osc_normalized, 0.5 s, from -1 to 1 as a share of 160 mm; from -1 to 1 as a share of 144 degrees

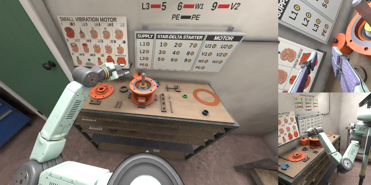R 727 186 206, 89 -32 -33, -44 -37 -82, 36. Base. Head 9 43. Camera 238 13 492, 72 11 -68, 15 -99 0

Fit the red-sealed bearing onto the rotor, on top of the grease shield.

[0.376, 0.302, -0.540, 0.000, 0.000, 0.000, 0.39, 0.000, 0.000, 0.000, 0.000, 0.000]
